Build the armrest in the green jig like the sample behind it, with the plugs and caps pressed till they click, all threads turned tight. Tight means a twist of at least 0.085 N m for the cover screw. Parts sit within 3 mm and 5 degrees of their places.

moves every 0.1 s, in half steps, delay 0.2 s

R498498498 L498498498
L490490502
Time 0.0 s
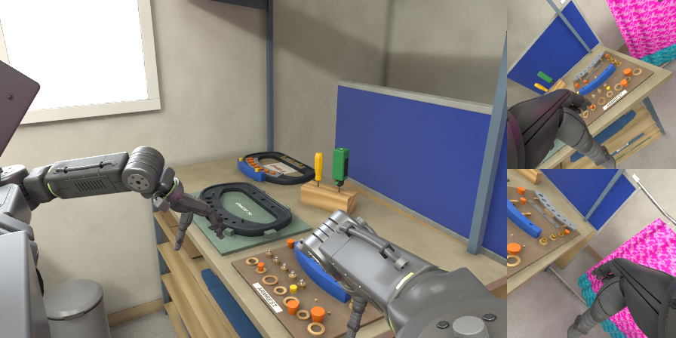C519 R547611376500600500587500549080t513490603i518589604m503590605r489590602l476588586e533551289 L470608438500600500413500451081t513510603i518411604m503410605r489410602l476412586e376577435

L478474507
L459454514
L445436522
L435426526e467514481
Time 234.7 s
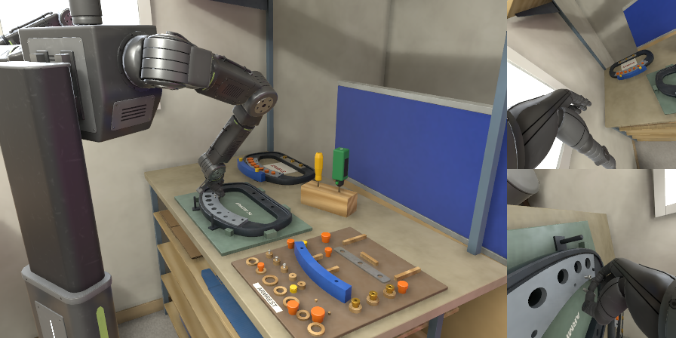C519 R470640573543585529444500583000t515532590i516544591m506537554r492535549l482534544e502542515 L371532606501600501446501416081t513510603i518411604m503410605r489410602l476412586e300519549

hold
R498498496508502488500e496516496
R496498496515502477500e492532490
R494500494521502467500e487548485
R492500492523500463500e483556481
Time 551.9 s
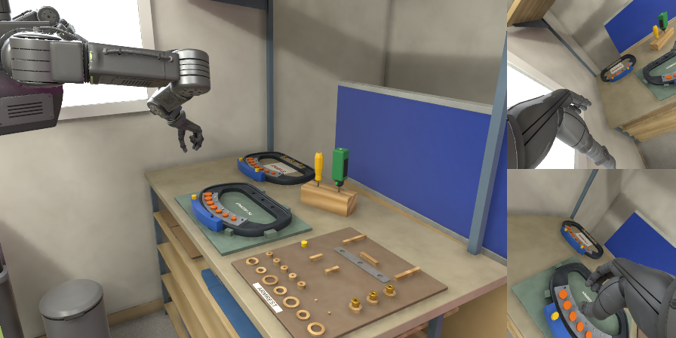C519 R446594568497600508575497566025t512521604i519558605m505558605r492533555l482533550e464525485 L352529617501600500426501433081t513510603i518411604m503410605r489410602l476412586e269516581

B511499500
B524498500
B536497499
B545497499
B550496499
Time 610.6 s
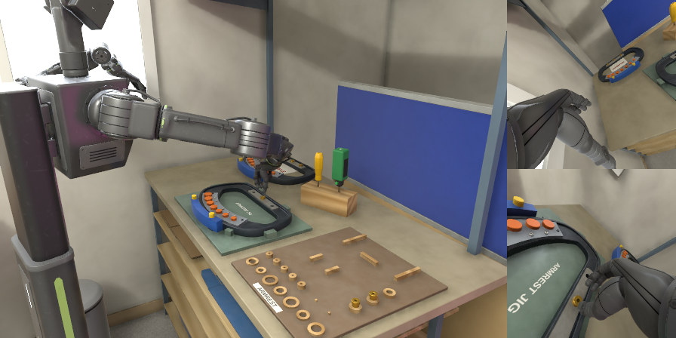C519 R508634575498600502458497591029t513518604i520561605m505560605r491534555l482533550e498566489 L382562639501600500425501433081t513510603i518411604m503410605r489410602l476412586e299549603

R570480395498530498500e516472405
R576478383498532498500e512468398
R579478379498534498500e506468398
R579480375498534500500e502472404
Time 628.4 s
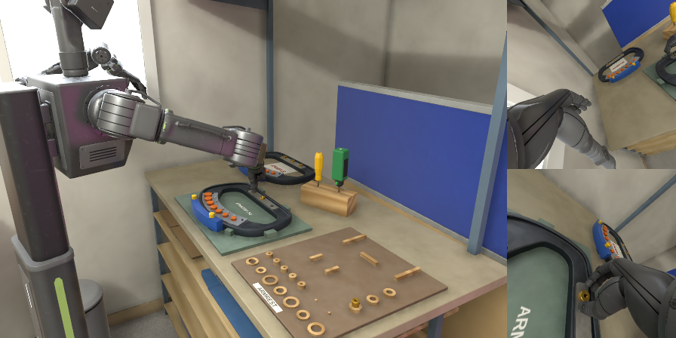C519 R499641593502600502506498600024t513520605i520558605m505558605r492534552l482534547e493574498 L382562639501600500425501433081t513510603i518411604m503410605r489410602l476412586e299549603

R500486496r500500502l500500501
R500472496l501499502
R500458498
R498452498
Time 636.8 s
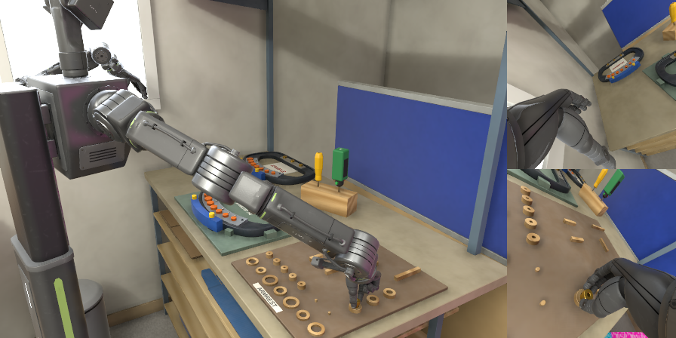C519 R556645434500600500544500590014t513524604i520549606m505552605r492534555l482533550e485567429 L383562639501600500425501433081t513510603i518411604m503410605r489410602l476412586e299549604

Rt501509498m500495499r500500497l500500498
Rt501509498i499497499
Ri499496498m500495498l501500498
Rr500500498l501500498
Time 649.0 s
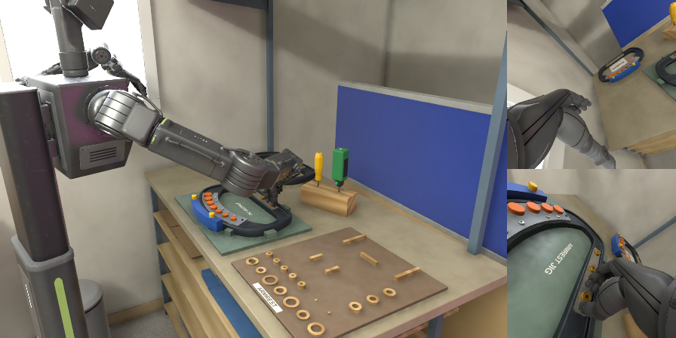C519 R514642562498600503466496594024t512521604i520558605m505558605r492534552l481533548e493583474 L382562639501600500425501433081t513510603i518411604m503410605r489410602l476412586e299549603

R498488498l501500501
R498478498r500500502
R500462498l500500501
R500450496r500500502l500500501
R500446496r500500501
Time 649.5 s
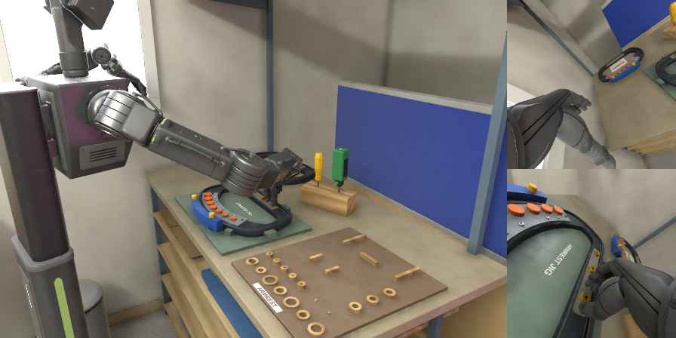C519 R514639562498600503466496594024t512521604i520558605m505558605r492534554l482533549e494582474 L382562639501600500425501433081t513510603i518411604m503410605r489410602l476412586e299549603

R500450496
R500464498
R500480498
hold
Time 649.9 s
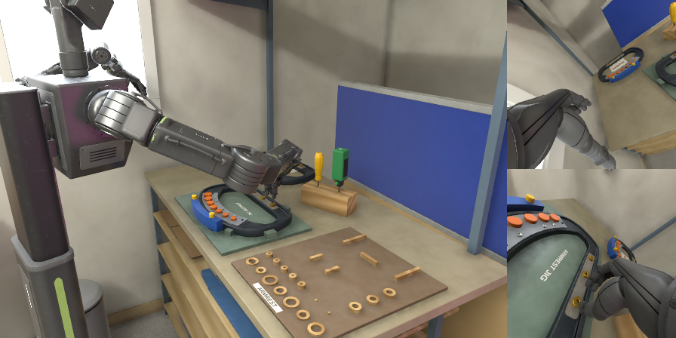C519 R514632561498600503466496594024t512521604i520558605m505558605r492534555l482533550e495579472 L382562639501600500425501433081t513510603i518411604m503410605r489410602l476412586e299549603

hold
hold
Ri500501500
Rt513503501i501509501m500504501r500500501
Rt533520494i502530498m500520503r500500514l501498504
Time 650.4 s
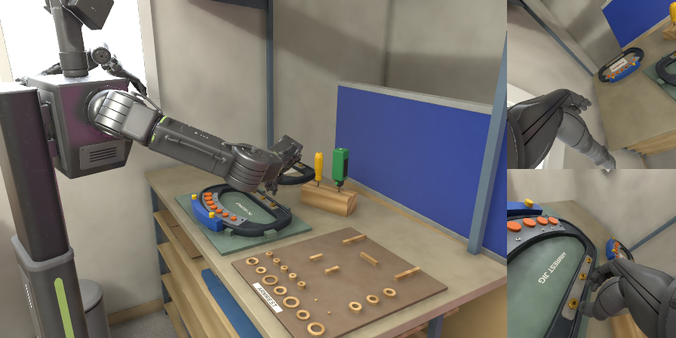C519 R514631561498600503466496594024t512521604i520558605m505558605r492534555l482533550e495579472 L382562639501600500425501433081t513510603i518411604m503410605r489410602l476412586e299549603

Rt543537481i502546488m500548497r497523541l497506524
Rt532551467i502551477m499559485r494566540l489535537
Rt504552461i500531483m498549480r494583516l481563522
Rt489536473i500519485m499525485r497566491l485562502
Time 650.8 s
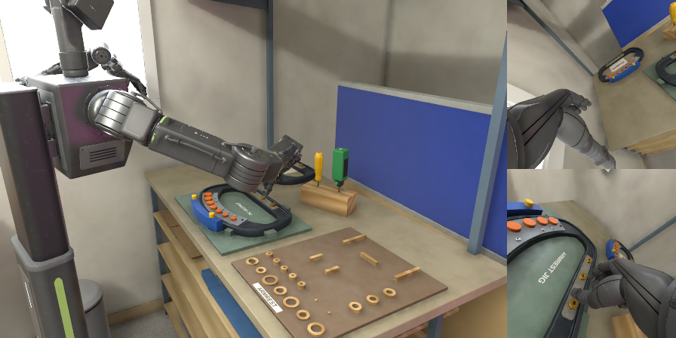C519 R514631561498600503466496594037t556551590i522601597m505601605r489551595l481538573e495579472 L382562639501600500425501433081t513510603i518411604m503410605r489410602l476412586e299549603

Rt491517486i500503497m499509492l494539488
Rt496503498i497492507m500500499r500509493l499512493
Rt499489507i492466521m499463516r500485509l500497502
Rt492476511i493441522m500425502r503445512l505469511
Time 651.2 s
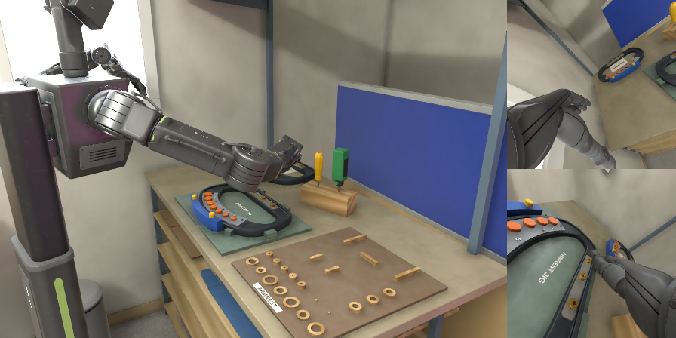C519 R514631562498600503466496594023t549586563i522617585m504625590r486616587l465598577e495579472 L382562639501600500425501433081t513510603i518411604m503410605r489410602l476412586e299549603

Rt482465508i496434512m501417473r505420486l514440496
Rt473463498i499453502m502446459r505435459l515442473
Rt479472495i499479497l507464466
Rt487485495i500491498l504489476
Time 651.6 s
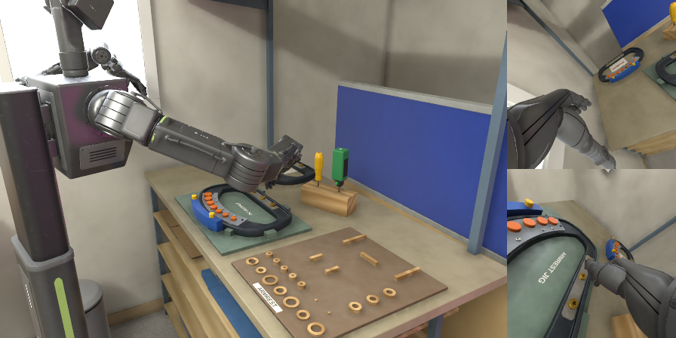C519 R514631561498600503466496594000t532555573i514550607m504539576r490540580l477543577e495579472 L382562639501600500425501433081t513510603i518411604m503410605r489410602l476412586e299549603

Rt493493498m500499495l503499493
R496498496t497498498m500500496r500500498l501500496
R479498481498502498500
R457496462496502498500t499499499
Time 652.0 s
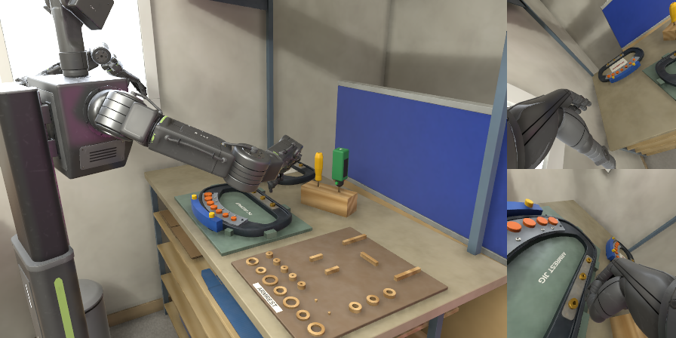C519 R514631561498600503466496594000t519538569i514541605m505536564r491534556l481532553e495579472 L382562639501600500425501433081t513510603i518411604m503410605r489410602l476412586e299549603

R430496437494502496500
R411496419e496478404
R401496408496502498500
R399500406500502502500
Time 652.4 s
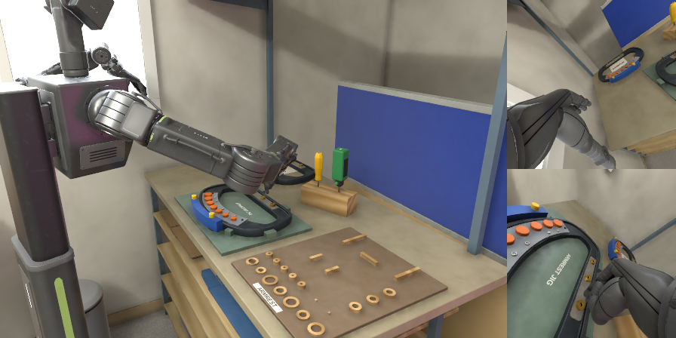C519 R508630556500600501467499594000t518538568i514541605m505537562r491534556l481533551e495578462 L382562639501600500425501433081t513510603i518411604m503410605r489410602l476412586e299549603

R409504417506502506500
R423510427516500513500
R436516438525498521500
R446522444535498525500
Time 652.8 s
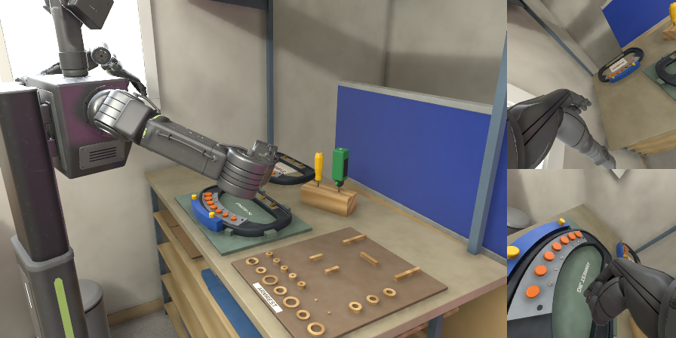C519 R494631543500600502468498595000t518537568i514541605m505537562r491534556l481533551e492574446 L382562639501600500425501433081t513510603i518411604m503410605r489410602l476412586e299549603

R458528454539498527500
R469532463537500525500
R483526475527502519500
hold
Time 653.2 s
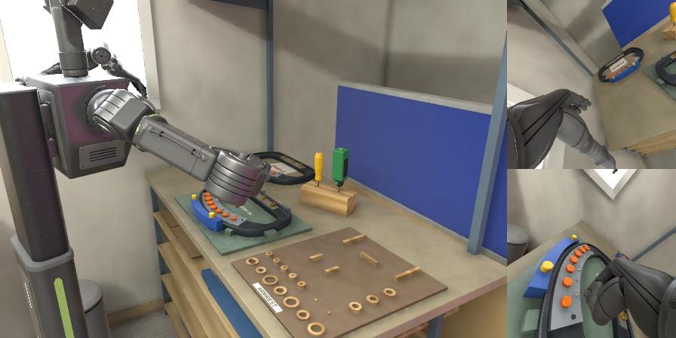C519 R485634535487597519468478592000t518537568i514541605m505537562r491534556l481533551e487574436 L382562639501600500425501433081t513510603i518411604m503410605r489410602l476412586e299549603

hold
hold
hold
hold
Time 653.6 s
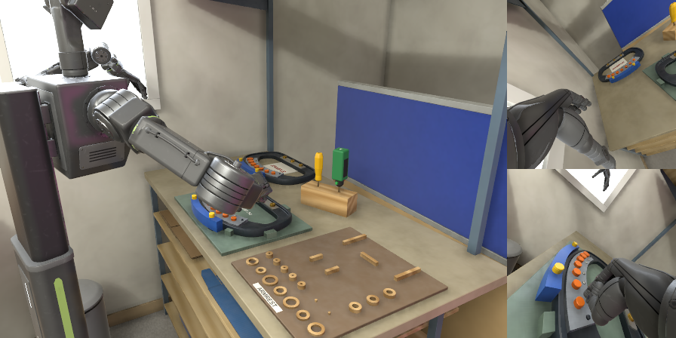C519 R483636533481594528471467590000t518537568i514541605m505537562r491534556l481533551e485575434 L383562639501600500425501433081t513510603i518411604m503410605r489410602l476412586e299549604

R500510498
R500520496502498500500
R500526496
R500524498
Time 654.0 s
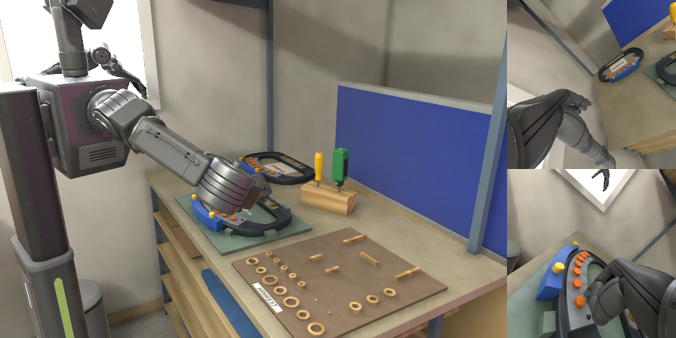C519 R483638533480594528471467590000t518537568i514541605m505537562r491534556l481533551e485576434 L382562639501600500425501433081t513510603i518411604m503410605r489410602l476412586e299549603

R500522498
R498522498i500499500
R498524498
R498522498498500500500
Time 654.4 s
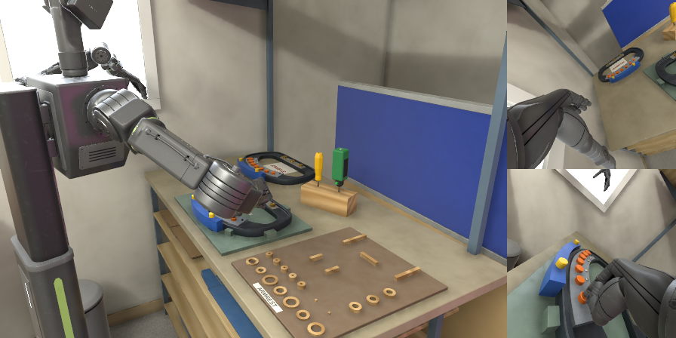C519 R483640533481594529471466589000t518537568i514541605m505537562r491534556l481533551e485578435 L382562639501600500425501433081t513510603i518411604m503410605r489410602l476412586e299549603

hold
hold
hold
R498498500i500501500
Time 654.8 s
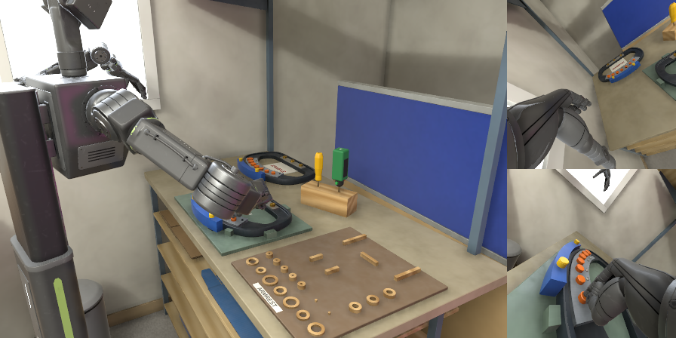C519 R483640533481594530471466589000t518537568i514540605m505537562r491534556l481533551e484578435 L382562639501600500425501433081t513510603i518411604m503410605r489410602l476412586e299549604

R494480504
R479474519
R463474535i500501500e513494517
R457490536i500501500e513504525
R461506531i500501500
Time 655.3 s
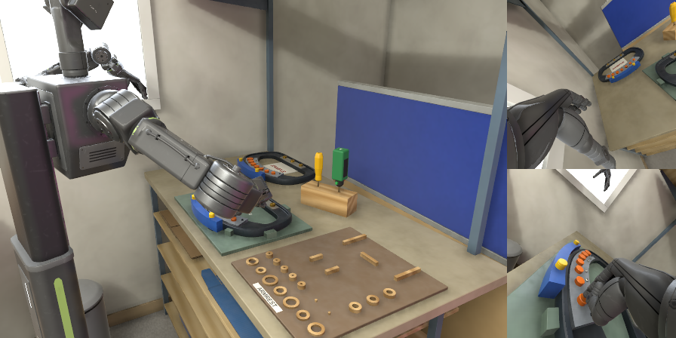C519 R481638535480594528471467590000t518537568i515539604m505537562r491534556l481533551e485577435 L383562639500600500425501433081t513510603i518411604m503410605r489410602l476412586e299549604

R475518519i500501500
R488524510i500501500
R496526504i500501500
R498524500i500501500
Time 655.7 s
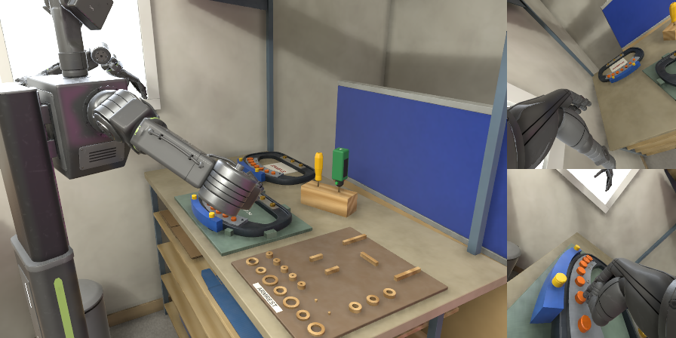C519 R477639539481594528471467590000t518537568i515538604m505537562r491534556l481533551e486579438 L382562639501600500425501433081t513510603i518411604m503410605r489410602l476412586e299549604

R498522496i500501500
hold
hold
Ri499501500
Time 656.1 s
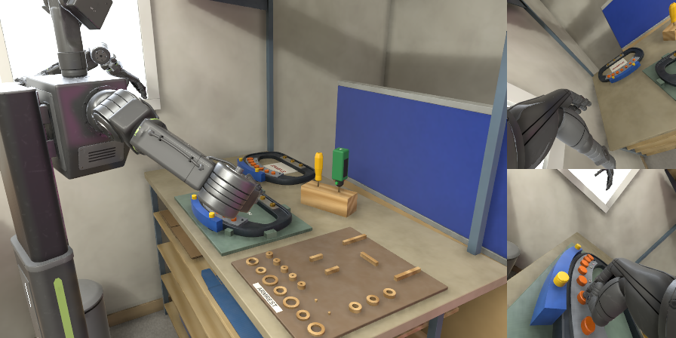C519 R476640540481594529471466589000t518537567i515538604m505537562r491534556l481533551e486580439 L382562639501600500425501433081t513510603i518411604m503410605r489410602l476412586e299549604

Ri499502501
R498520498
R498516498
R498500500i499504501
R494480504i499504501
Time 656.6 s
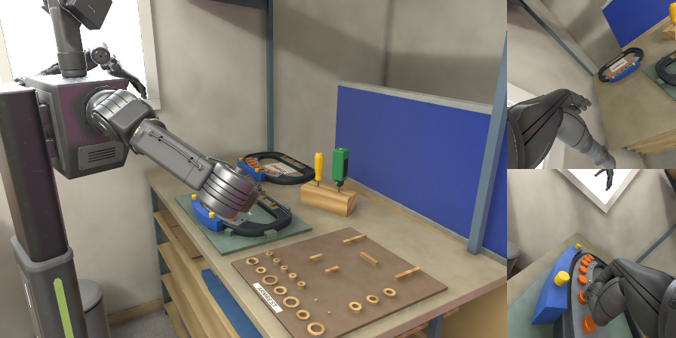C519 R476640539481594529471466589000t518537568i515539604m505537562r491534556l481533551e486580439 L382562639501600501425501433081t513510603i518411604m503410605r489410602l476412586e299549604

R479474521i499505501
R467474539
R462490543i499502501
R467506537
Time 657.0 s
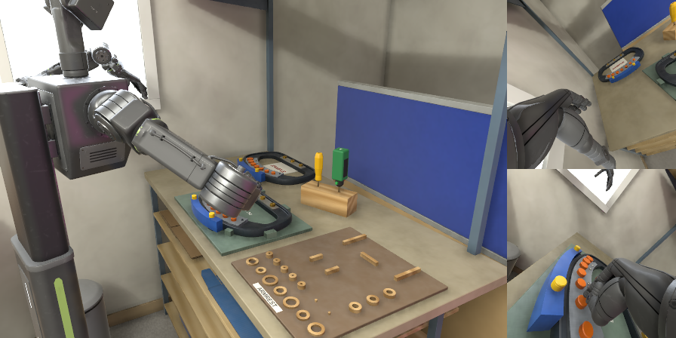C519 R474637543481594528471467590000t518537567i514540605m505537562r491534556l481533551e487579440 L383562639501600500425501433081t513510603i518411604m503410605r489410602l476412586e299549604

R479518523i500501500
R490524510i500499500
R496526502
R498524498i500499500
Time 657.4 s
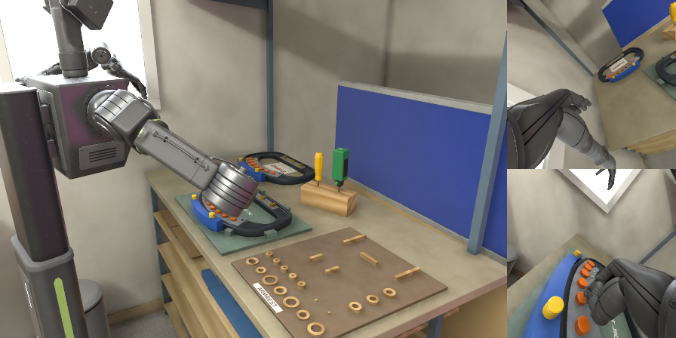C519 R470639547481594528471467590000t518537568i514541605m505537562r491534556l481533551e488582444 L382562639501600500425501433081t513510603i518411604m503410605r489410602l476412586e299549604

R498522496i500499500
R498522498
hold
hold
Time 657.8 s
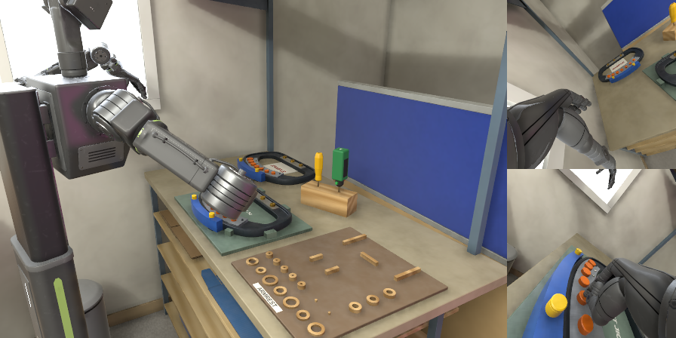C519 R470640547481594529471466589000t518537568i514540605m505537562r491534556l481533551e487583444 L382562639501600501425501433081t513510603i518411604m503410605r489410602l476412586e299549604

R498520498
hold
R498516498
R498498498
R494480504i500501500
R483474521
R472474541e513500535
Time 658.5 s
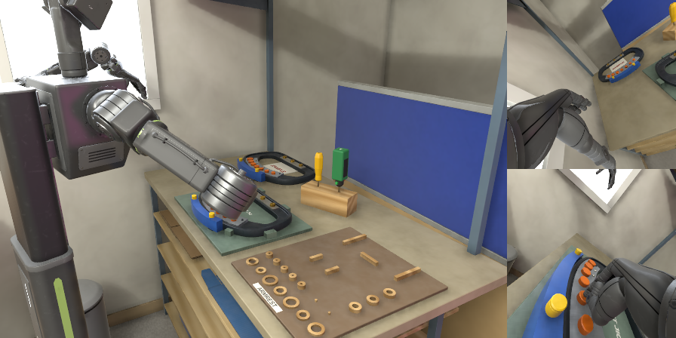C519 R470639547480594528471467590000t518537568i515540604m505537562r491534556l481533551e487583444 L383562639501600500425501433081t513510603i518411604m503410605r489410602l476412586e299549604

R468490545i500499500
R473506539i500499500
R483518525
R492524512
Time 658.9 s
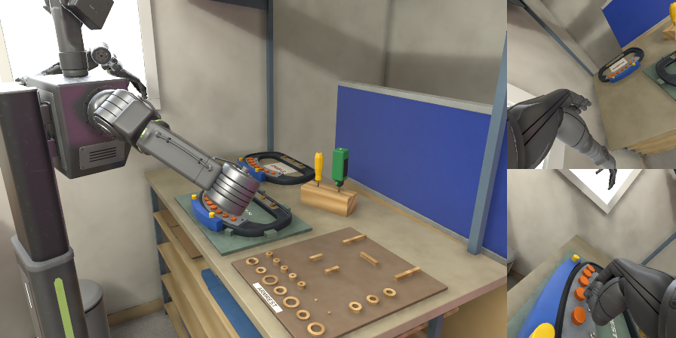C519 R466638554481594528471467590000t518537568i514540605m505537562r491534556l481533551e489584450 L382562639501600500425501433081t513510603i518411604m503410605r489410602l476412586e299549603

R496526502
R498524498
R498522498i500501500
hold
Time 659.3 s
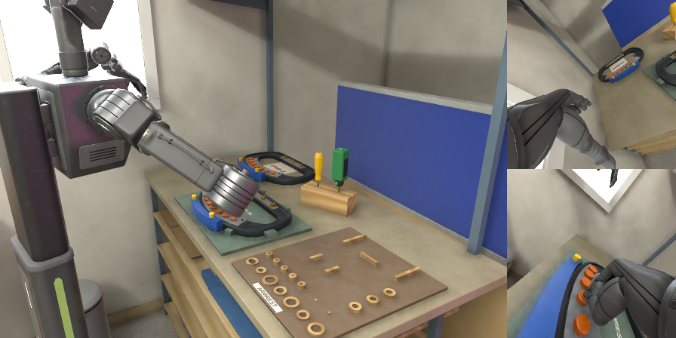C519 R465640555481594529471466589000t518537568i514540605m505537562r491534556l481533551e488586452 L382562639501600500425501433081t513510603i518411604m503410605r489410602l476412586e299549603

R498520498i500501500
Ri500501500
Ri500501500
hold
R498516498
R498498498
R496478502
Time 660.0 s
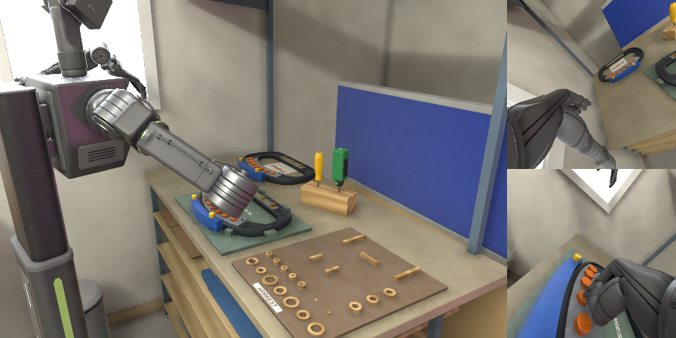C519 R465640555481594529471466589000t518537568i515539604m505537562r491534556l481533551e488586452 L382562639501600500425501433081t513510603i518411604m503410605r489410602l476412586e299549604

R487472524
R478472543
R474490549i500501500
R478506543
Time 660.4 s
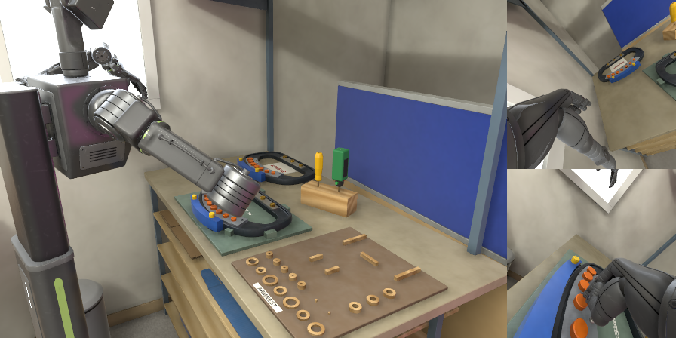C519 R464637558480594528471467590000t518537568i515538604m505537562r491534556l481533551e489586454 L383562639501600500425501433081t513510603i518411604m503410605r489410602l476412586e299549604

R487520526i500501500
R494524512i499500500
R498526502i499502501
R500524498i500501501
